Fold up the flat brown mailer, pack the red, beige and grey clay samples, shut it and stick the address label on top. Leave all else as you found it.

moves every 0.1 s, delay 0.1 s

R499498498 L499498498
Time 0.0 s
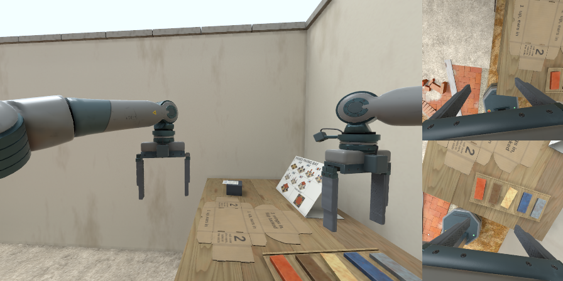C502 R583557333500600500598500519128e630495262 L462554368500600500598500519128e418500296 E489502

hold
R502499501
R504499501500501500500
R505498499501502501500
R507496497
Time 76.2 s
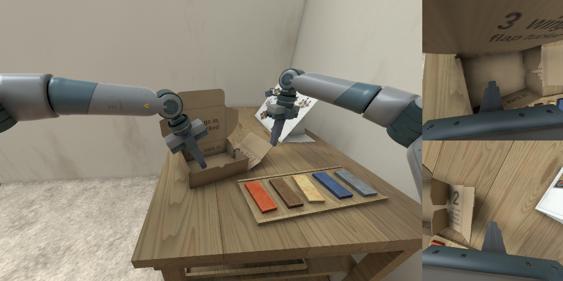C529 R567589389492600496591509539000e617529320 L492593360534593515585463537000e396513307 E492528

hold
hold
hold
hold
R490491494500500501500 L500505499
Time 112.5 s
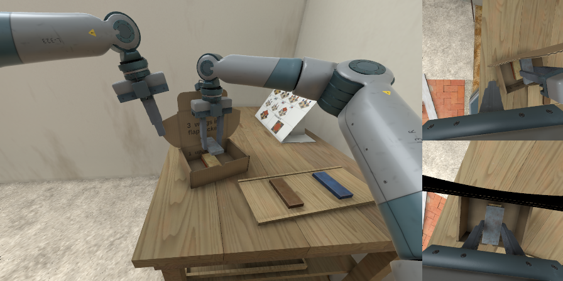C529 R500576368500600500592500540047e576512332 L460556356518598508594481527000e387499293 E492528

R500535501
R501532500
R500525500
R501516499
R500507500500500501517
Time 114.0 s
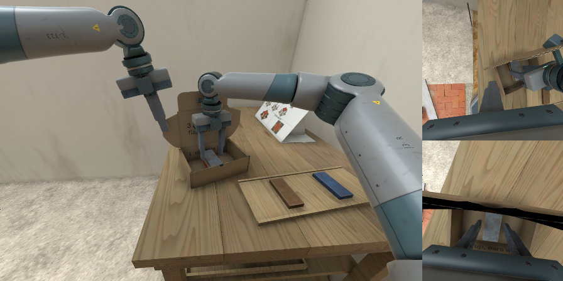C529 R500585369500600500592500540064e577518334 L463552359518598512596480520000e389498293 E492528

R525432504503494507500e528486487 L517461531517514504540
R533433507505492509536e539491485 L515465535516514503540
R538435510506490512500e546496484 L510475528512510502540
R538437514507488513500e545501485 L506486517507506501540
R531441526507485514500e533506491 L502493507503502501531
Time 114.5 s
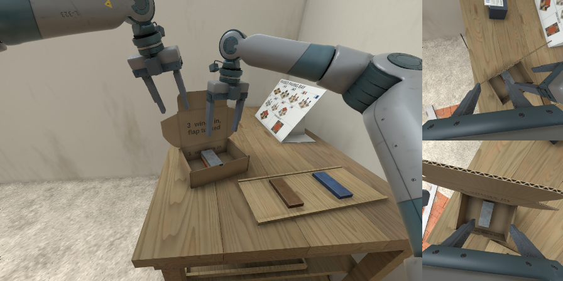C529 R510559371489599505587508549100e587509327 L469540371517595528598483499080e398493295 E492528

R522447539507482514500e515510500
R512455553507479513500e493512510 L499497500501500500500
R505464559506479511500e476513516
R501476546505484507500
hold
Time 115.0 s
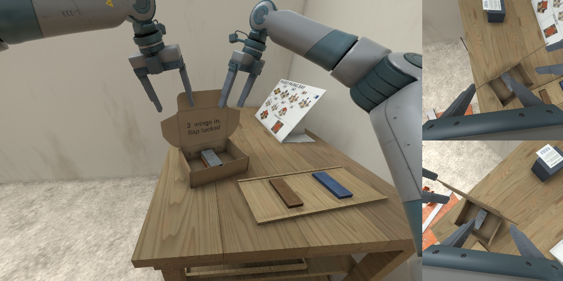C529 R518541389469595507569518570100e591509326 L469539372517594530599483497100e398493295 E492528

hold
R500496503
hold
hold
R495510504 L501511505
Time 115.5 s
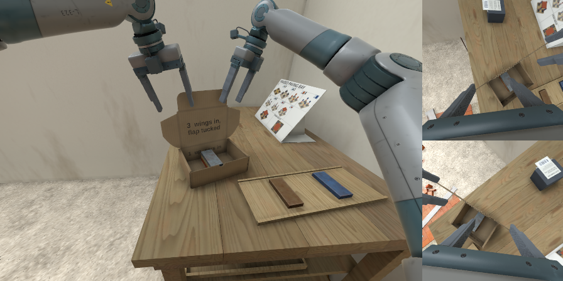C529 R518539393467594507565517574100e586509327 L469539372517594530598483497100e398493295 E492528

R492523507 L502524509
R489536508 L503537512499500500500
R489541507499501501500 L503542513499498499500
R491530503497507501500 L503531508498493497500
R496515499495513502500e509515504 L503516502498486496500
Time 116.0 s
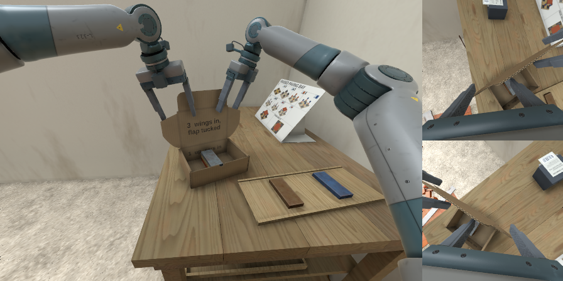C529 R515550396467594507566518573100e587514330 L471550376517594529598482499100e398497298 E492528

R500501495494518502500 L502502496497482494500
R503496493493521502500 L501496492497479494500
R506496493493522501500 L501496491496478493500
R507497493492522501493 L500497490496478493493e496499497
R507497493492523502500 L501498489496478493500e496498496
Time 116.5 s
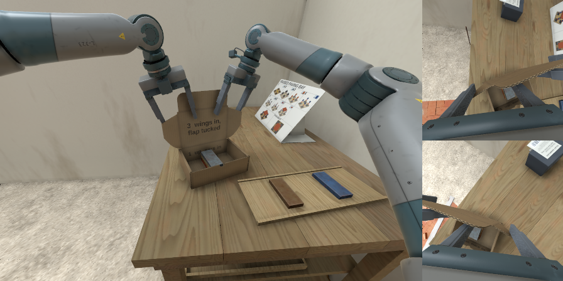C529 R515553394467594507581525553100e590515329 L471553375517594529594475524099e397498299 E492528

R506498492492523502482 L501498489496478493488
R504498492492523502500 L503498490496477493500
R502498492492523502495 L504498492496477493494
R500499492492523502500 L504499494496477493500
R498499492492523501488 L506499495495478493489
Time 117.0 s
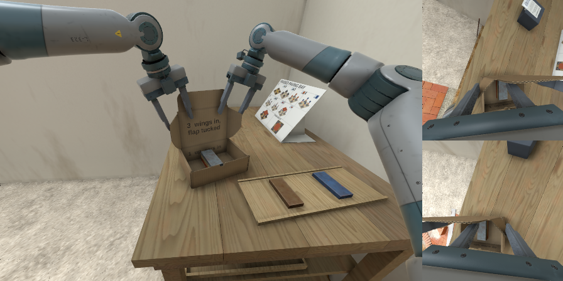C529 R517552391466594507592531524076e593514327 L472553371517594530580469552075e397494295 E492528

R494499491492522501500e504502499 L510499498496478493500
R487498488493520501488 L516498501496480494487
R477499487496511501500 L524498507498489496500
R471498487499502501500 L529498512500499499500e526506517
R476498490501497500500 L524498511
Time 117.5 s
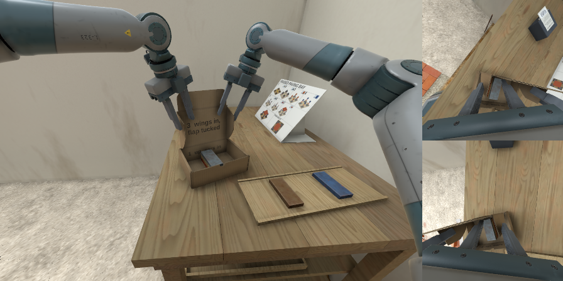C529 R513553387467594508594533497053e594512326 L478553371517594529562467571052e401492296 E492528

R487497494 L512498505
R510496502 L491496494
R528493507 L473493484
R539484509 L465484477
R539474506500499500534 L467474475500501500534
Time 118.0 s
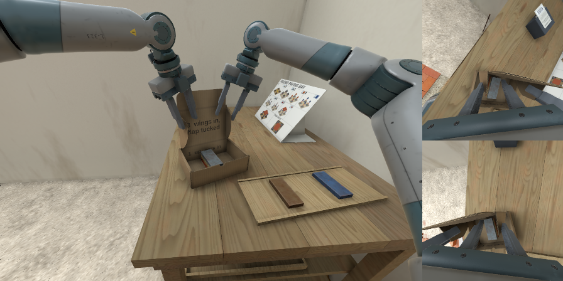C529 R514552387467594507594533500052e593512326 L478552371517594529564467569051e403492296 E492528

R533461501e511495493 L476461476
R523454497500499500500e503489493 L481455478
R505454495502493499500e490487497 L475461479
R487457495504486499500e479488502 L463472480500499500500
R472461495506480498500 L452483487500496498500
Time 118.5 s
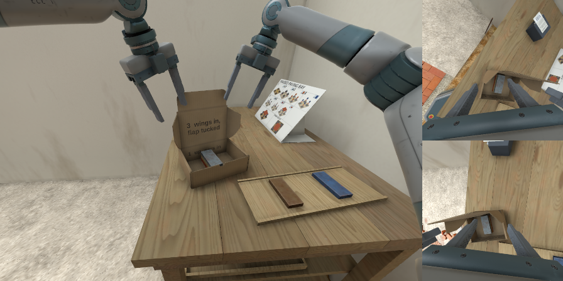C529 R523538387466594507594533505086e595507323 L467539362517594529565467569085e393488288 E492528

R465463495507477498460 L448489497500493495500
R462464495508477497460 L451494509499489491500e464519489
R460465497508477498460 L458497517499487490500
R452472503506482498460 L472498516499490492500
R446481509504488499465
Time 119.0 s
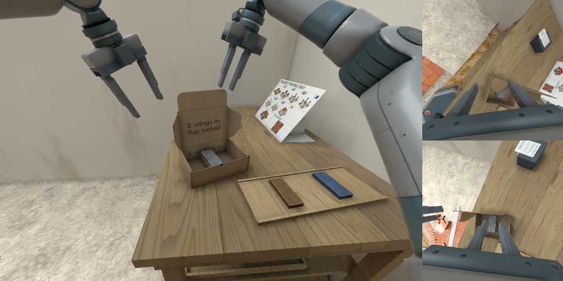C529 R510524386467594506589529536020e579500324 L449536363522592531553462576085e381490280 E492528

R456490509 L494498504
hold
hold
hold
hold
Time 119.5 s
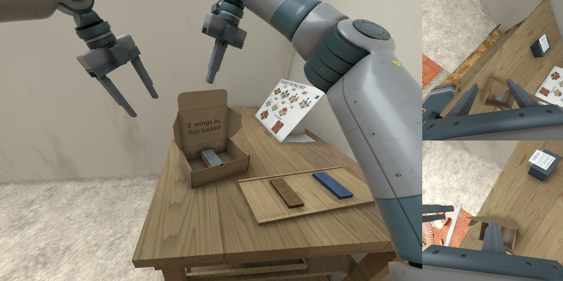C529 R497521388467594505586527543000e561497325 L447536365524592531550461577085e379492280 E492528

hold
hold
hold
R500497501
R500497502 L502497499
R500497502
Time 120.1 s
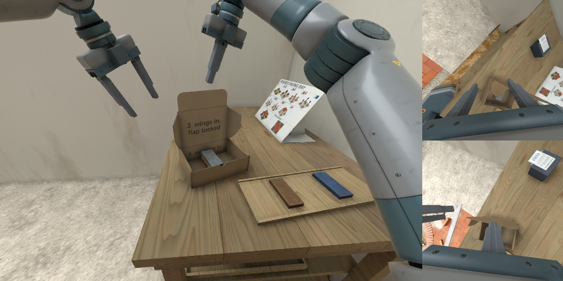C529 R497521388467594505586527543000e561497325 L447536365524592531550461577085e379492280 E492528

hold
hold
hold
R501504500
R501511500500499500500
R501516501e523517509
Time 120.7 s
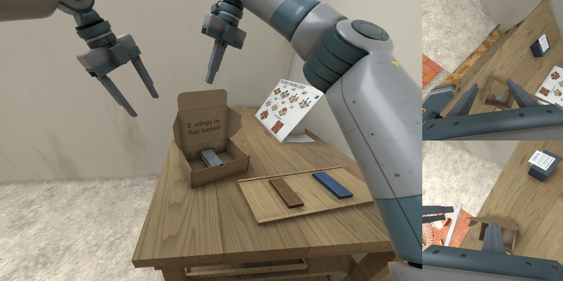C529 R497522388467594505586527543000e561497325 L447535365524592531550461577085e379492280 E492528

R501517501501498500500
R501512500
R501506498
R504503492
R507504485
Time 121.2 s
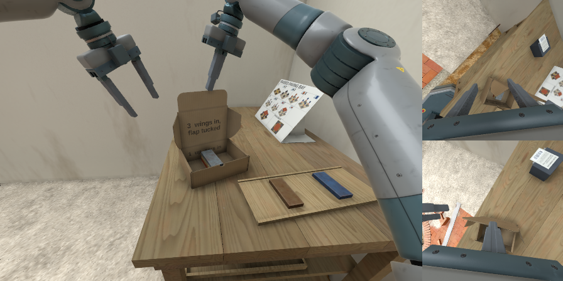C529 R497527388467594506585527545000e566500326 L447536365524592531550461577085e379492280 E492528

R510508479
R512512474
R513519474
R512526476
R509535481e538524503
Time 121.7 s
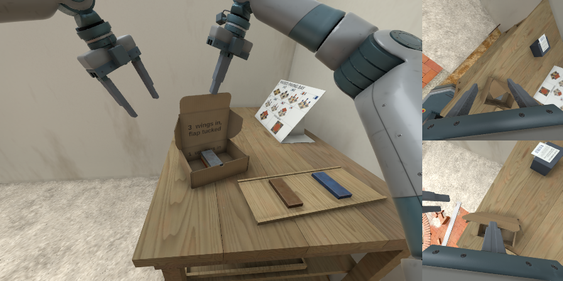C529 R501529380467594507585527545000e578501326 L447536365524592532550461577085e379492281 E492528

R507541487
R504540491
R503535494
R501534499
R498533506
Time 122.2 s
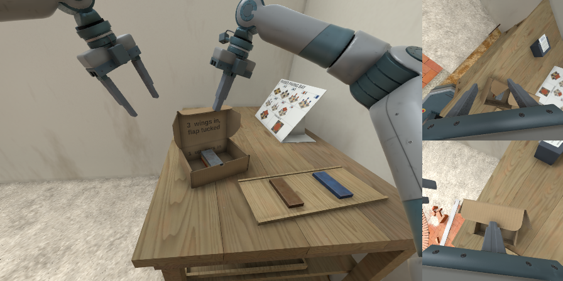C529 R503543374467594506585527545000e589507325 L447535365524592531550461577085e379492280 E492528

R495530512
R494526515
R495517512
R498506506
R503484494e503499499
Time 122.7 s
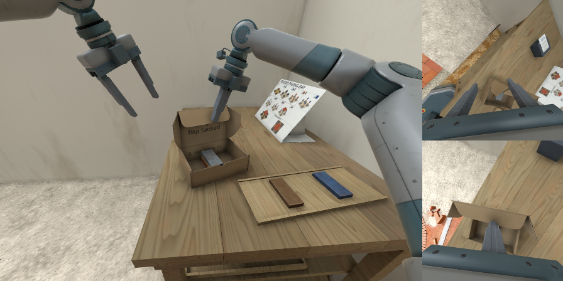C529 R501553378467594505585527545000e590513328 L447535365524592531550461577085e379492280 E492528

R508462485e505488493
R513443486e502480490
R516436494500501500500e496480491
R523442509498504500500e493485494
R529454522496508501540e493492497
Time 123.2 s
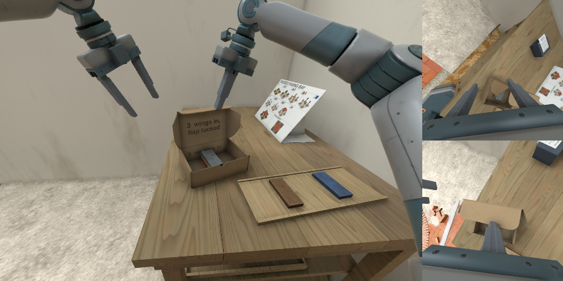C529 R505537375467594506585527544000e589506325 L447535365524592531550461577085e379492280 E492528

R531473530494513502540
R528490532493518503540 L502498501500499500500
R524501531492521503540 L509498504
R522507531492522503531 L517498507
R521509531491523504500 L524498510500499500500
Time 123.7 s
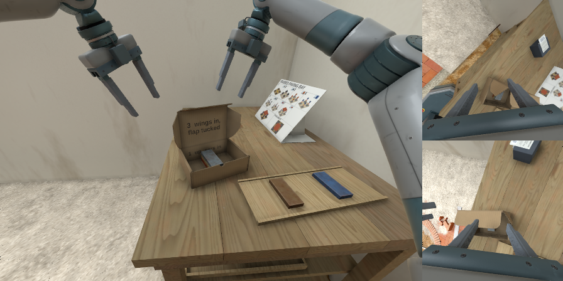C529 R516530386465594504591533524086e586503324 L448535366524592531549461578085e380492280 E492528

R520510531491523504500 L527498512
R520510531491523504500 L528498513
R518509529492522503500 L527498512501499500500
R513506521494516502500 L519499508
L511498504
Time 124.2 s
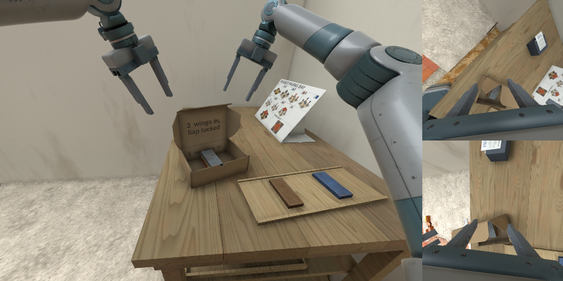C529 R524535398461592503592539490086e583506327 L459535370523592532548461578085e388490286 E492528

R503499504
L501497499500500500500
hold
hold
R493514501 L504515506e498511509
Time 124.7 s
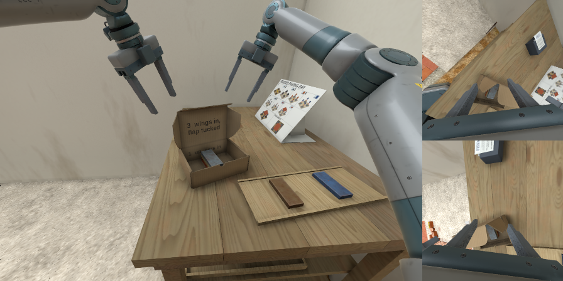C529 R525535400461592504591539485086e582507328 L460535371523592532548461578085e390490287 E492528

R485530501500501500500 L508531511500499500500e500517515
R480540499499504500500e519527508 L513541514499497499500e502520519
R478540496497507500500e519526506 L517540513498494498500
R481528489495512501500e519519503 L519528507497489496500
R483516485493516501500 L520516502496484495500
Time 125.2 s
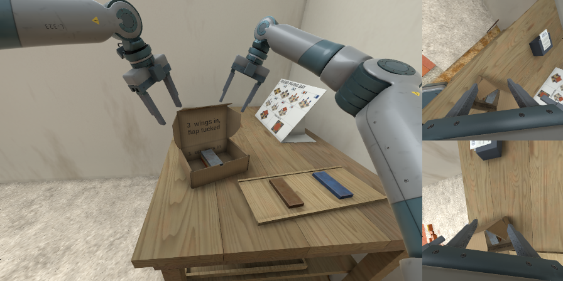C529 R519547400461592504590539480086e586512329 L465548375523592531545461581085e392493291 E492528

R482506482493517501500 L524506502496483494500
R479501482494513501500 L527502503497487495500
R482501481498502500500 L525501501499498498500
R489503479501491499500 L522503495500509502500
R496505477503483498500 L518506488501517503500
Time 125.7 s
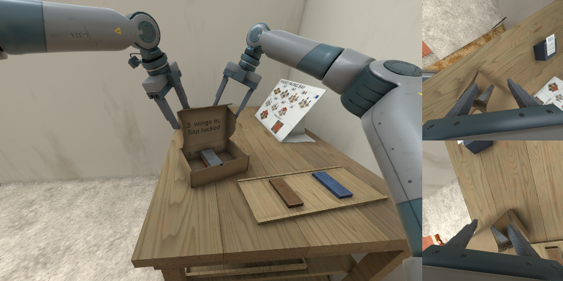C529 R512551393461592504586537464086e588512328 L474551376523592531530463588086e398492294 E492528

R500508475503479498500 L517508483500521504500
R503513473500479497500e511515503 L517512479499520502500
R506517472498481497500 L516517476496518501500
R508523472495486496500 L515523475494514498500e494521513
R508526474493491496500 L513528476492509497500
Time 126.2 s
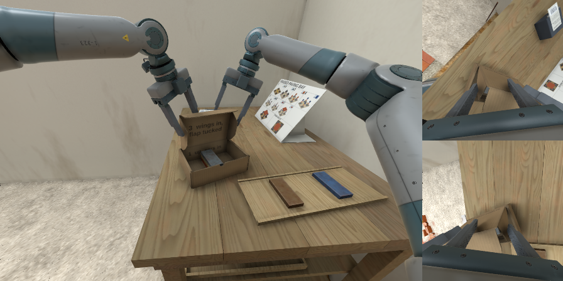C529 R513556383465594495593534488086e592514328 L481556369527594523553466578086e399495297 E492528

R508530478493497497500 L511531478492504497500
R508532482493502497500 L508534481493499497500
R508533488494508498500 L504534485494492497500
R507531493494513498500 L499532489494487498500
R505522496495512498500 L493520494495488498500
